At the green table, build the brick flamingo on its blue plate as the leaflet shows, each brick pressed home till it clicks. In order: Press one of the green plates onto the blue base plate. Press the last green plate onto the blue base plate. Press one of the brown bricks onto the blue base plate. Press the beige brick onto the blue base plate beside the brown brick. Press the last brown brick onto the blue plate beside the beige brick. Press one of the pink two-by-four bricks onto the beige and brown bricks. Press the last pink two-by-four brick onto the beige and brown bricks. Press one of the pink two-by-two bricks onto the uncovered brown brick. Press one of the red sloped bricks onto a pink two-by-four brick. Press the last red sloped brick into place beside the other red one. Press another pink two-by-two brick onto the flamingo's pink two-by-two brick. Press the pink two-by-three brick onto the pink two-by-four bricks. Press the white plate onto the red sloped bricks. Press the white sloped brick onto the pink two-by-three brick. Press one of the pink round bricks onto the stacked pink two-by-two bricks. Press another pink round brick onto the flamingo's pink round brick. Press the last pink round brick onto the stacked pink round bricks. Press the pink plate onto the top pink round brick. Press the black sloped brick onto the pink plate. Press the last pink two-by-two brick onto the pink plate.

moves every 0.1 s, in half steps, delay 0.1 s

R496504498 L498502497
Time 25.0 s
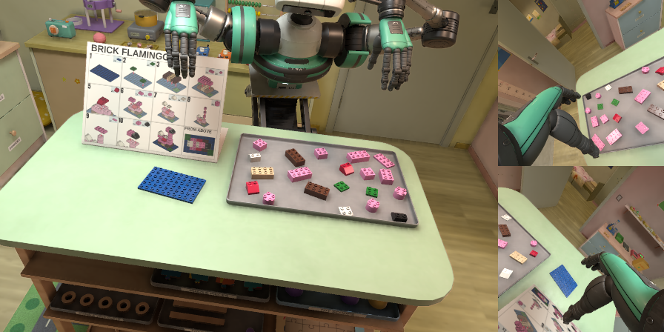C539 R469598469500600499510499400096t515488623i521606624m504606625r487607622l472604602e428587560 L591601474499600500490500599096t515512623i521394624m504394625r487393622l472396602e651590537

L498502497 B502497495
B507489483
B513477466
B518466450
B522457438
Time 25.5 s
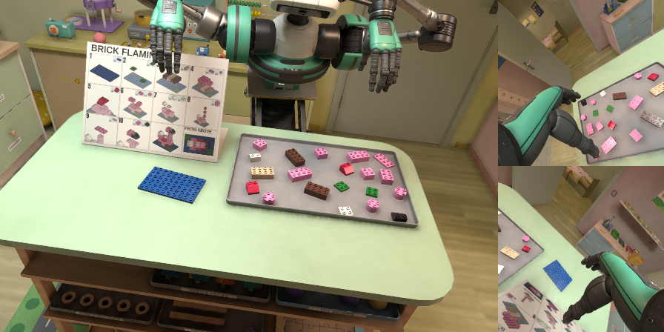C539 R451598471499600499501499400096t515488623i521606624m504606625r487607622l472604602e418587565 L574601466499600499498501600096t515512623i521394624m504394625r487393622l472396602e638590523

B525453431
B525451429
B523452431
B521456438
B518467450
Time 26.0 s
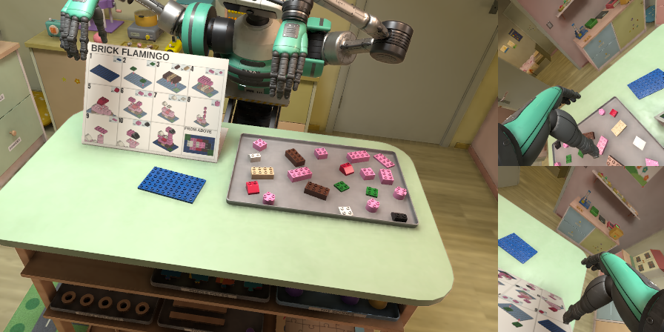C539 R396599486501600499477499403096t515488623i521606624m504606625r487607622l472604602e390585583 L513601451500600499522501597096t515512623i521394624m504394625r487393622l472396602e595591491

B513479466
B508491483
hold
hold
hold
